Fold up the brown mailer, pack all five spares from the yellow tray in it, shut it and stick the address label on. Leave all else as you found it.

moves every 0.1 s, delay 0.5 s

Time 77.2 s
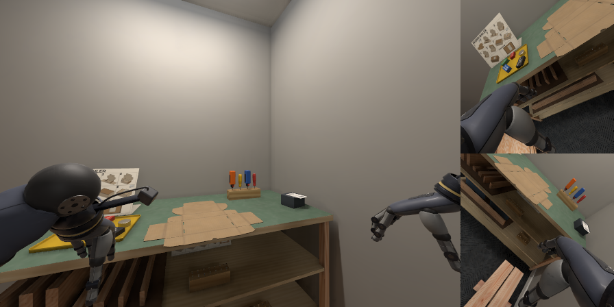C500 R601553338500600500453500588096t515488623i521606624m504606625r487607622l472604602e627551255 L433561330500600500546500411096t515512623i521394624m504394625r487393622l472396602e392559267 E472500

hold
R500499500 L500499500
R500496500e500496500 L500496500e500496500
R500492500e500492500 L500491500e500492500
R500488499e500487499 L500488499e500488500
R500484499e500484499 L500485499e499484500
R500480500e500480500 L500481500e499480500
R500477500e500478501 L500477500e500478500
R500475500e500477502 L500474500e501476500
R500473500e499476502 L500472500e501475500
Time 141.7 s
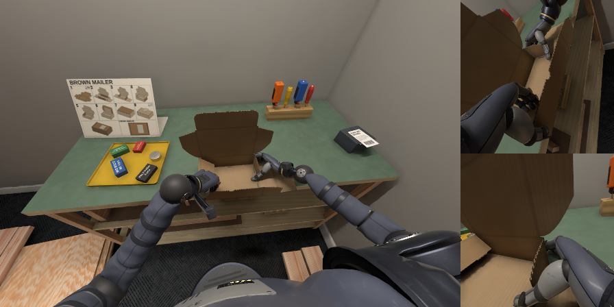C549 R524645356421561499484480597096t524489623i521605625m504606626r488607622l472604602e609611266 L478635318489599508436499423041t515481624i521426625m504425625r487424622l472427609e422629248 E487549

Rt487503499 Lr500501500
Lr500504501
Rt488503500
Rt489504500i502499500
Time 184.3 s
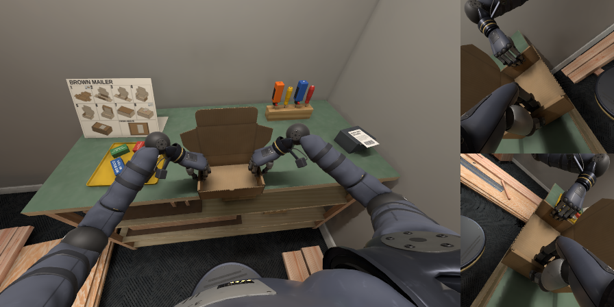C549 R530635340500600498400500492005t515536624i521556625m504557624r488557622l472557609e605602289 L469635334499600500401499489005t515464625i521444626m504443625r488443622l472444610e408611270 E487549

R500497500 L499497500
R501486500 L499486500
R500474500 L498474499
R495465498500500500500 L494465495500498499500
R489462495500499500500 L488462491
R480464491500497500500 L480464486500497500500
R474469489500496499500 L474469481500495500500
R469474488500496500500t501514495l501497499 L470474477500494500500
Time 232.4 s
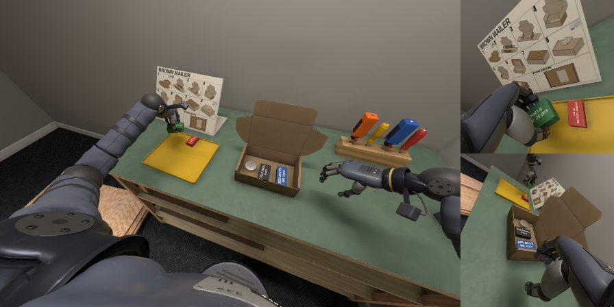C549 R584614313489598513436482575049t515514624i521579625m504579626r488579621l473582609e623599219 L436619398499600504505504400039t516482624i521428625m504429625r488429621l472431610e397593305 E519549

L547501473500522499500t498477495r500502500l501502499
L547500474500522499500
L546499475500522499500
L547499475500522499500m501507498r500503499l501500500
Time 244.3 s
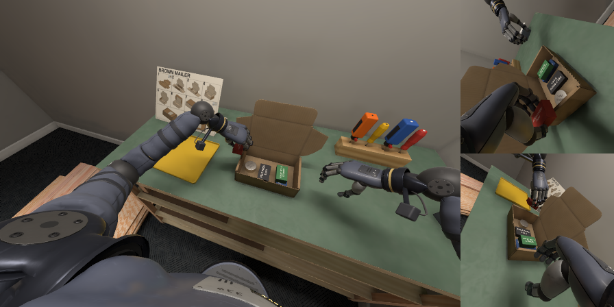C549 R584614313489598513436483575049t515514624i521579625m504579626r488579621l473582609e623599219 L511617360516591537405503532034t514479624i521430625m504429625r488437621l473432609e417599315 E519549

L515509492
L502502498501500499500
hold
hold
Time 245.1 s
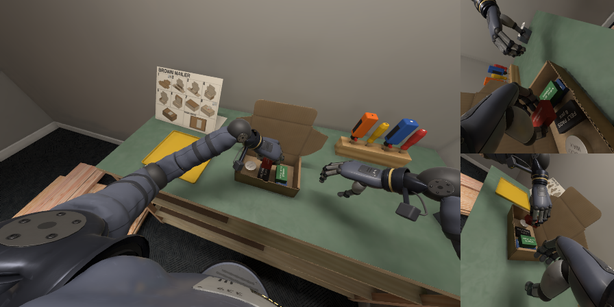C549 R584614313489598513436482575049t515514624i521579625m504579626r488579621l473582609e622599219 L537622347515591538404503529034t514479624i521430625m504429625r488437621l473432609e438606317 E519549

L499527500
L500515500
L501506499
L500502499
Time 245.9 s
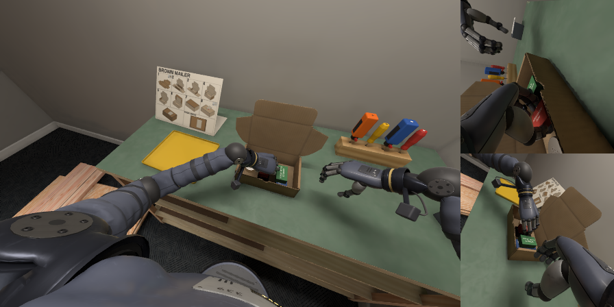C549 R584614313489598513436482575049t515514624i521579625m504579626r488579621l473582609e622599219 L537638347519584551405503530034t514478624i521430625m504429625r488437621l473432609e432613308 E519549

Ri500495500m500494500r500495500l500496500 Lt500501500i500499500m500499500r500499500l500499500
Rt501500500i500499500m500499500r500496500l500496500 Lt500502500i500498500m500498500r500497500l500497500
Rt501504500i500498500m500498500 Lt500503500i500497500m500497500r500496500l500496500
Rt500502500 Lt500503500i500496500m500496500r500495500l500495500
Rt500504500i500497500m500498500 Lr500497500l500497500
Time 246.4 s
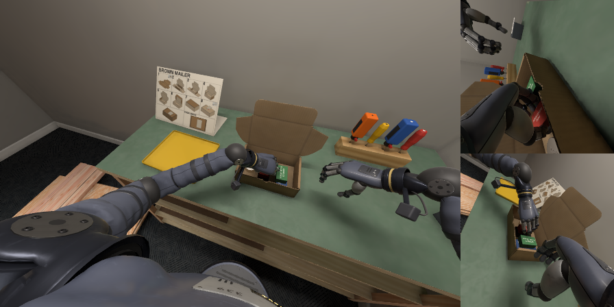C549 R584614313489598513436482575047t515515624i521578625m504578626r488579621l473581609e623599219 L537638347519584551405503530034t514479624i521429625m504429625r488437621l473432609e432613308 E519549

Rt500510498i499494499m500497499 Lm500497500r500491500l500492500
Rt500500501i499500500m501500500 L500496500i500499500r500491501
Rt500497501i500502500m500501500 L500477500
L500456500500498500500
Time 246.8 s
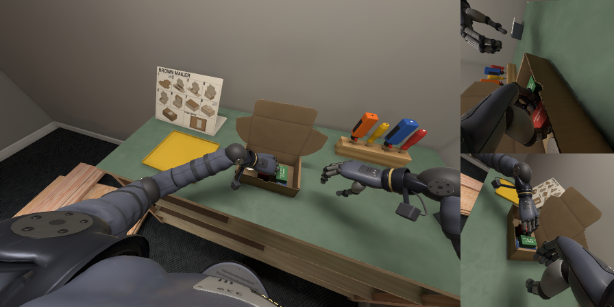C549 R584614313489598513436482575039t515520624i521574625m504573626r488573621l473575609e622599219 L537638347519584551405503530040t515481624i521427625m504427625r488434621l473430609e432613308 E519549

Rt500498500 L497449499497492499500
L495451499493485499500
L493459498490479498500
L493466498490476497500
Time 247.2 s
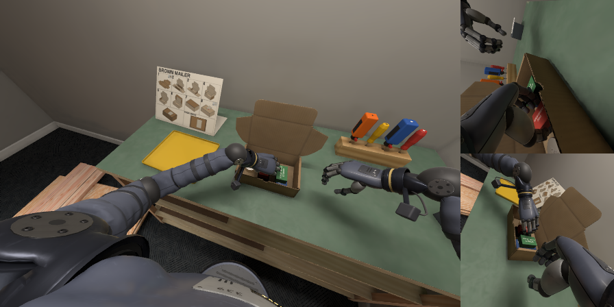C549 R584614313489598513436482575028t515527623i521569625m504570625r488572621l473575609e622599219 L537637347519584551405503530045t515484624i521424625m504423625r488425621l473421609e432613309 E519549

L493471498490475497500
L495470499490474497500
L497466500490474496500
R499500501500499499500 L499461502491475495500
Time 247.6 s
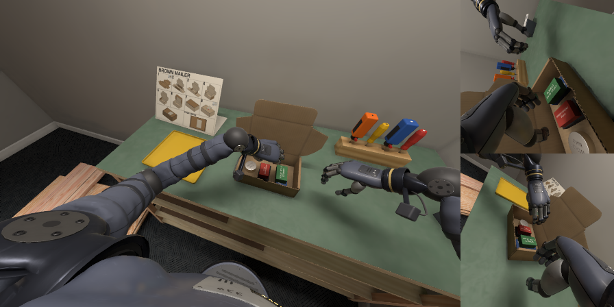C549 R584614313489598513436482575035t515522625i521572625m504572625r488572621l473575609e622599219 L536617346514586549402506518046t515484624i521423625m504423625r488422622l473420609e435608314 E519549

R495503507499493498500 L501457504492475494500
R490505514498487498500 L502455507493475492500e526471519
R487506518498484497500 L503455511494475491500e514459525
R486506519498484496500 L504457515494475491500e508452525
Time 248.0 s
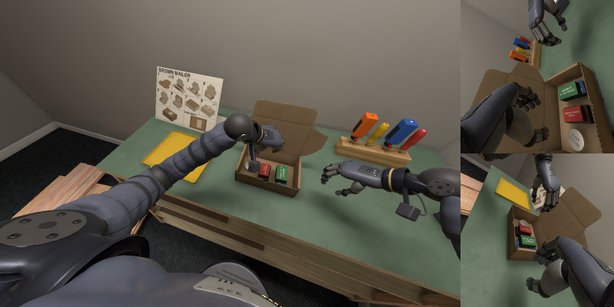C549 R584614313489598513436483575035t515522625i521572625m504572625r488572621l473575609e623599219 L532604345502593538403511480046t515484624i521423625m504423625r488422622l473420609e444607317 E519549

R486506518498484496500 L507462522495476491500e506453520
R487506516497484497500 L510469529497478491500e505458515
R487506516497484497500 L514478538498481492500e505464511
R488505516498485497500 L515485543499485494500e504468508
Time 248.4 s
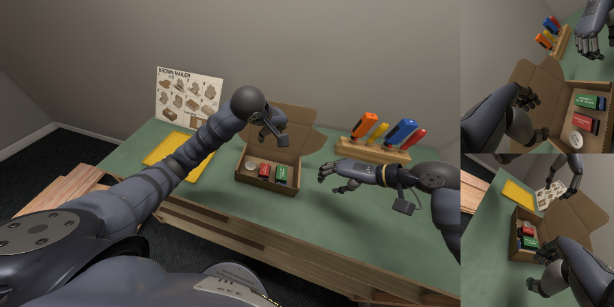C549 R582615317489599511428485568035t515522625i521572625m504572625r488572621l473575609e621600226 L532585347500597526419515443046t515484624i521423625m504423625r488422622l473420609e456598323 E519549

R492503511499491498500 L510493529500492496500e501479505
R497501504500497499500 L503498510e500495501
R499499499 Le499501500
hold
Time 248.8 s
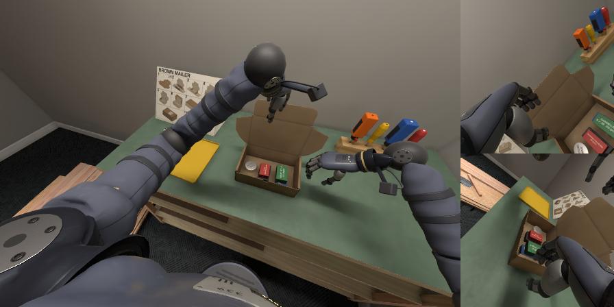C549 R576618324493600505413492549035t515522625i521572625m504572625r488572621l473575609e617600241 L536569356505598519447519417046t515484624i521423625m504423625r488422622l473420609e459578332 E519549

hold
hold
hold
R500501500
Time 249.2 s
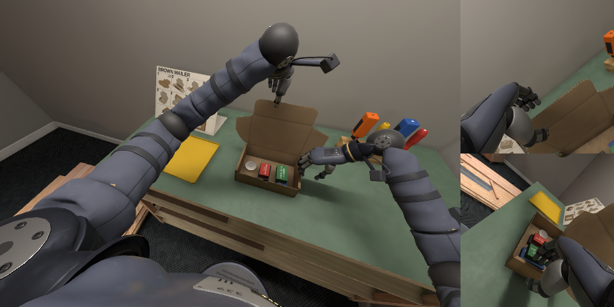C549 R573619328495600501407495536035t515522625i521572625m504572625r488572621l473575609e614599249 L540565367508598519460520411046t515484624i521423625m504423625r488422622l473420609e460569333 E519549

L500500500
hold
R500500500
hold
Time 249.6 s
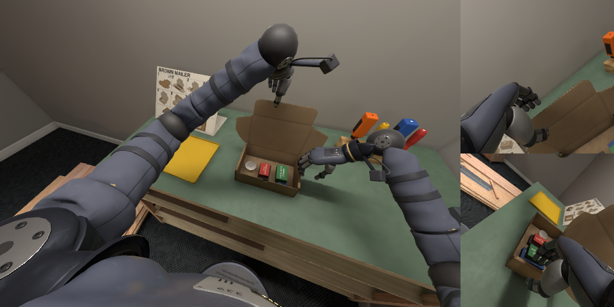C549 R573619328496600502407495536035t515522625i521572625m504572625r488572621l473575609e614599250 L540565367508598519460521411046t515484624i521423625m504423625r488422622l473420609e460569334 E519549

hold
R501510499 L504506511504500498500t500494500i500508500m500508500r500505500l499507500
R501520499 L508514522508500496500i500510500m500511500l499510500
R500522499 L506526518507500497500i500504500m500505500r500505500l500505500
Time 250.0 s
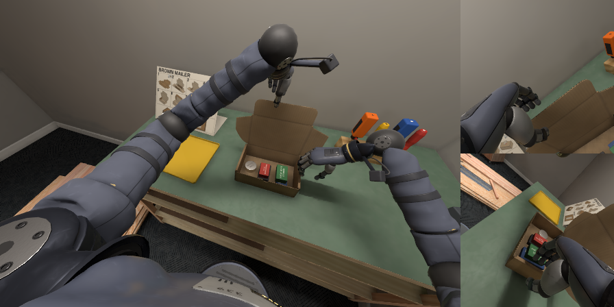C549 R573619328496600502407495536035t515522625i521572625m504572625r488572621l473575609e614599250 L540565368508598519460521411046t515484624i521423625m504423625r488422622l473420609e460569334 E519549

R500517500 L503535509506500498500t500496500i500503500m500504500r500506500l500504500
R500509500 L501540503506500497500
L500538500507500496500t500497500
R501506500m500501501 L499527499513500494500t501500500i499500500
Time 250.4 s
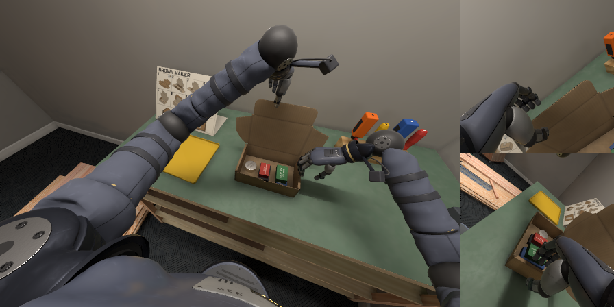C549 R573621328496600502407495536035t515522625i521572625m504572625r488572621l473575609e614600249 L541566370509597522460524411043t515483624i521425625m504424625r488424622l473422609e459570334 E519549

L499514497519500492500t501494499i500503499m500502499
Ri500500501m500502501 L498505495521500490500t500498500i500501500m501500500e479521490
L497502494522500490500t500495499i500502500m500502500r499506500l500506500e481520489
L498502495523500490500t501488497i500505499m500503499l500501500e483521487
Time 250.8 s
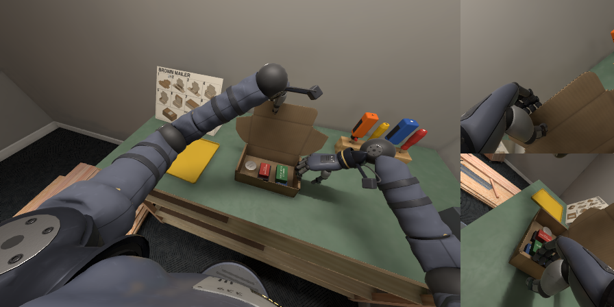C549 R573627328495600502407494536035t515522625i521572625m504571625r488572621l473575609e613602248 L543580375513594531461534414029t515476624i521432625m504433625r488431622l472430609e455580332 E519549

Rm500502501 L498503495523500490500t502481494i499509497m500505498l500502500e486522486
L497503495523500489500t502484496i500506499m500503499l501502500e488522485
Rm500502501 L497503495523499489500t501488497i500502500r500502500l501502499e490521484
L497502496523499489500t500496500i500497502m500499501l500502500
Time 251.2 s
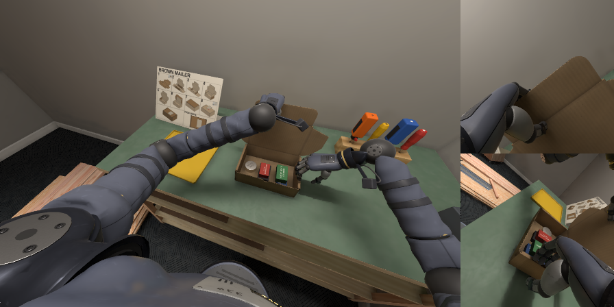C549 R573627329495600503407494536034t515522625i521572625m504571625r488572621l473575609e613602248 L543587375524581553467558426025t515474624i521434625m504434625r488432622l472430609e447591327 E519549

L496502495524500489500t500498500i500497501m500498501l499500500
Ri500501500 L496504495524500489500
Rm500503501 L497505496522500489500t500498500i500499500e502509493
L499503499514500493500t500498499
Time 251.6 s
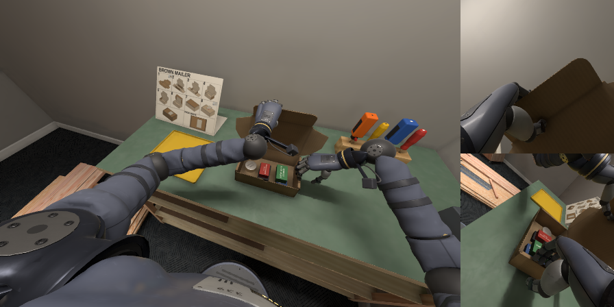C549 R573627329494600503407494536035t515522625i521572625m504571625r488572621l473575609e613602248 L542586372534555576477583450015t516469623i521440623m504438624r487438622l472432610e441600322 E519549

L500501502t500499499i500499500m500499500l500501500
L500501503501499498500t500499499i500499500
Lt500499500
Lt500498500
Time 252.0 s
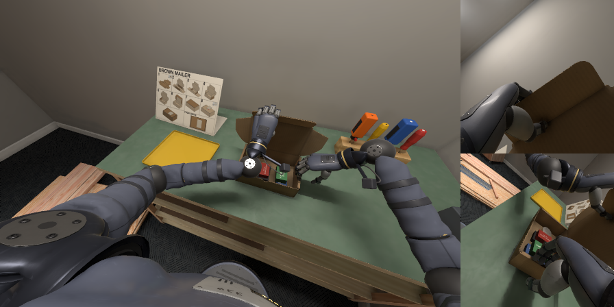C549 R573627329494600503407494536035t515522625i521572626m504571625r488572621l473575609e613602248 L540586369540521589490598481021t516472624i521436625m504437625r487440622l472432609e438608315 E519549

Lt500494499i500502499m500501500l500501500
Ri500500501 Le503511490
Rm500502502 Li500502500e505521480
Ll500501500e507524475
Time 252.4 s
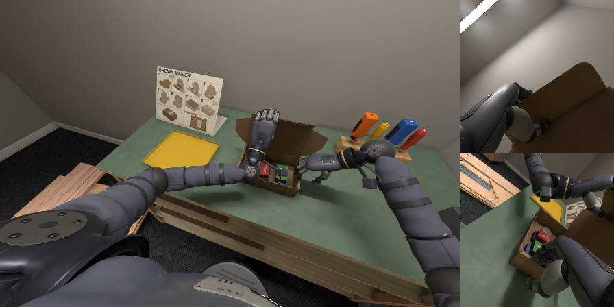C549 R573627329495600503407494536035t515522625i521572625m504572625r488572621l473575609e613602248 L540586368541508591496600493024t515474624i521435625m504436625r487440622l473431609e439609315 E519549

Ri499499500 Le509523474
Lt500497500e511522473
Lt500498500i500499500e513521472
Rm500503501 Lt500499500l499500500e513517474
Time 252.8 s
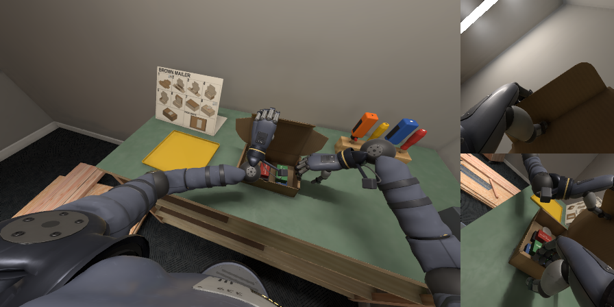C549 R573627329494600503407494536035t515522624i521572626m504572625r488572621l473575609e613602248 L540586368541508591496600493022t515473624i521436624m504437625r487440622l473431609e439610313 E519549

Ri500500499 Lm500499500
Lt499500500
Ll501501500
L500501502
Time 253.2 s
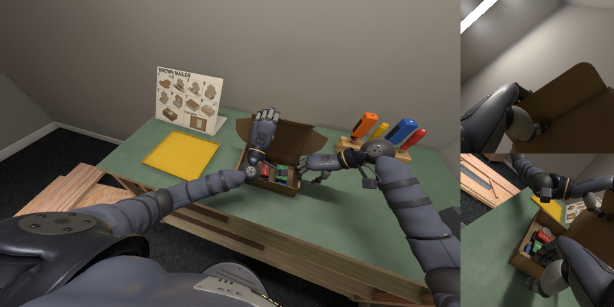C549 R573627329494600503407494536034t515522624i521571626m504571626r488572621l473575609e613602248 L540586368541508591496600493021t515473624i521436625m504437625r487440622l473431609e443620302 E519549

Ll501501500
L499503500t500500501l500501500
Ri501500501m500504502 L497510493499500500500t500499500l499500500
L495516487496500501500t500501500i500499500m500499500r500499500l500499500
L494519483493500502500t500503499i500498500m500497500r500497500l500498500
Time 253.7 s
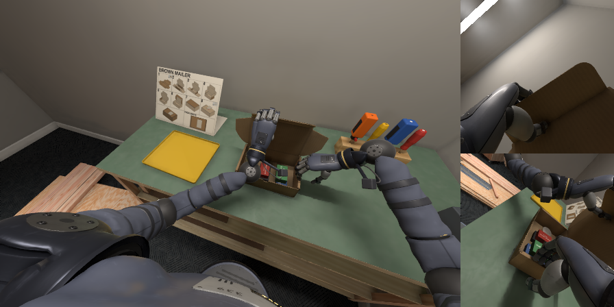C549 R573627329495600503407494536035t515522624i521572625m504571625r488572621l473575609e613602248 L540586368541508591496600493023t515473624i521435625m504436625r487440622l473430609e446625296 E519549

L494519484490500504500t500505500i500496500m500496500r500496500l500497500
L494519486485500506500t500506500i500495500m500493500r500495499l500496500
L495520488480500508500t500513500i500486500m500487500r500483498l499487500
L498523494478500509500t500518500i500479499m500480499r501482498l499482499
L500524501478500509500i500481498m500481498r502485498l500485498
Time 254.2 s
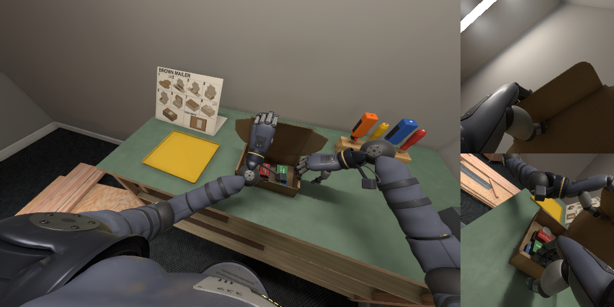C549 R573627329495600503407494536035t515522624i521572625m504572625r488572621l473575609e613602248 L539589365540510591495599491023t515473624i521434625m504436625r487439622l472428609e444626293 E519549

L502523507478500509500i500489498m500489498r502487498l502492497
L503520507481501509500i499498500m500498500l502496498
Ri500499499m500503501 L501513500488502505500i499506502m500506501r501500500
R501500501 L498505494495503502500i500512503r501505501l500498499
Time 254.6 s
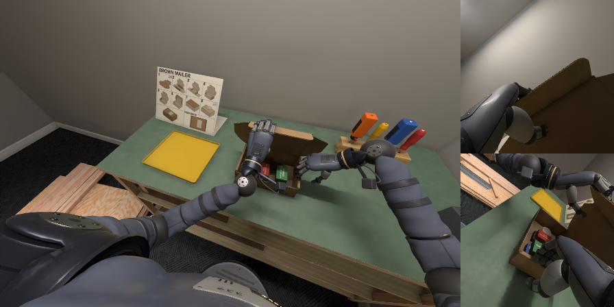C549 R573627329495600503407494536035t515522624i521572626m504572625r488572621l473575609e613602248 L536595358538532587487595471044t515481624i521422625m504423625r487423622l472420609e442630284 E519549

R501479501498501500500 L497500491499504500500i500516503m501513502r501507501l499502501
R503460503498504503500m500502501 L491498490497504498500i500518503m501515502r500508502l499503501e483499500
R509460505497511509500m500498500 L472498490489504492500i500517503m501517502r500507502e469497497
R513471507496517514500i500501501m500497499 L456500493482503487500i499515502m500515502r499508502e457495492
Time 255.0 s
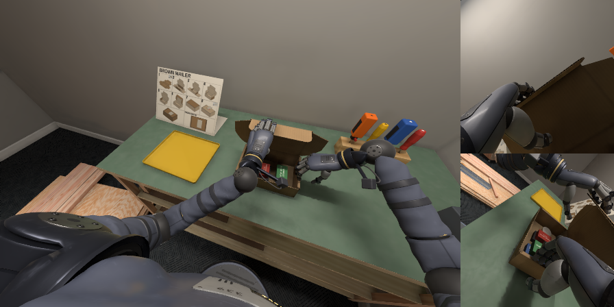C548 R573627329495600503407494536035t515522624i521572626m504572625r488572621l473575609e613602249 L535601358533557575476582448086t515495624i521395622m504394622r488397618l473405607e444629287 E519549

R514482508495520517500 L451501497480502484500i499511501m499511501r499505501l500501501e452491491
R514489509494521517500 L453501501479502484500l500500501e452487492
R515493508494521517500 L458501506479503484500l500501501e454484494
R516495508495521517500 L463500509479503483500i500501500m499502500e457481496
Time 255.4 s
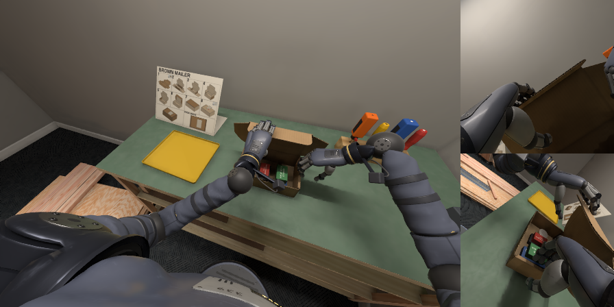C549 R573618328493600501408493539036t515522624i521571625m504575626r488572621l473575609e614599249 L533599352537558572475581447078t515495624i521403624m505403624r488403620l473407608e439629286 E519549

R515497507495521517500 L467501513480503483500i500499500m500497500e460479499
R514497506495521517500 L471502518480503484500i500498500m500495500l500499500e465477502
R514498506494521516500 L475505526480503484500i500497499m500494499e471476506
R514499507494521516500 L478507533480502483500i500497499e477475511
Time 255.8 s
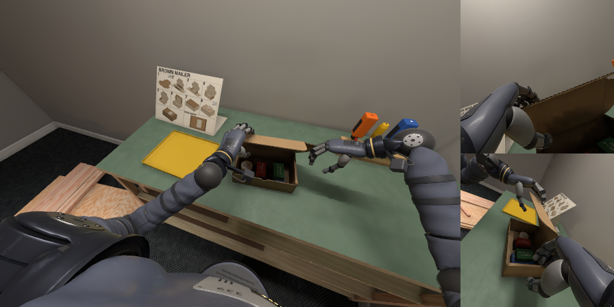C549 R579609331470595500426477564035t515522624i521572626m504572626r488572621l473575609e616599246 L514599350554566553488568428065t515496624i521417626m504415626r487410621l473408608e420625282 E519549

R514500507495521516500 L482509539480502483500i500497500m500498500
R514501506495521517500 L487509544481502484500i500497500
R514501506495521517500 L491511548481503484500
R513501506495521517500 L494510545484502486500
